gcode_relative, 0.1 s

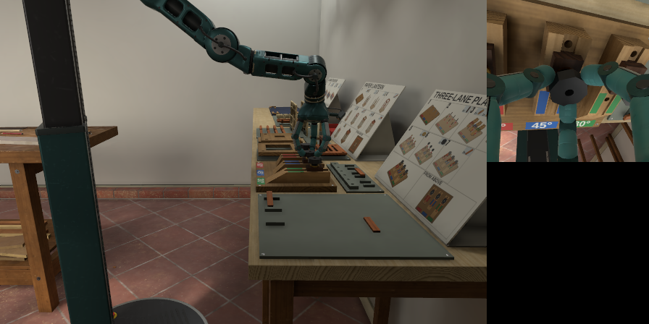R 550 -219 76, -16 -18 -97, -64 -73 24, 30, tips 0 -23 152, 20 11 152, -22 12 152. Base. Camera -27 -1055 321, 38 89 -26, 92 -39 -1

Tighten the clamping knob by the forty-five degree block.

G91 G1 X-0.3 Y-0.1 Z-0.4 A0.0 B0.0 C-0.2 S15.5
